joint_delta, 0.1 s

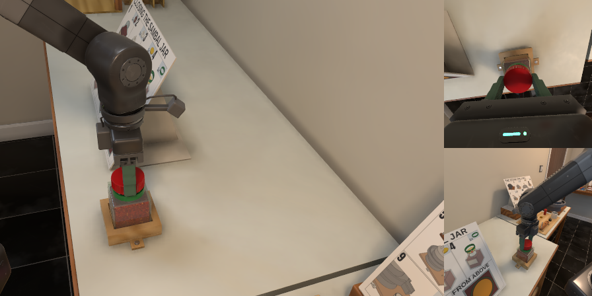R joints -45 26 107 0 48 27, 369 220 117, 0 0 -100, 31 -95 0, 58. Torso joints 480. Base. Camera 517 -365 628, 2 81 -59, 100 3 8

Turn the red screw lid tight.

R501502500500499749494 B500500500
